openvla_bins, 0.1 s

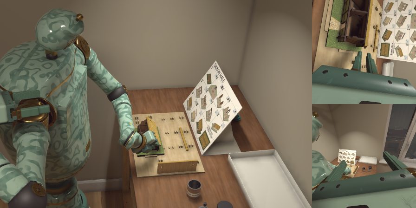R -317 -7 1128, 90 -15 42, 44 35 -82, 110. L -5 183 1826, 50 21 84, 78 -54 -32, 14. Base. Camera 1276, 5 -82 -57

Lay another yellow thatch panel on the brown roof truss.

128 128 128 128 128 128 255 127 129 124 130 132 141 33 128 128 128
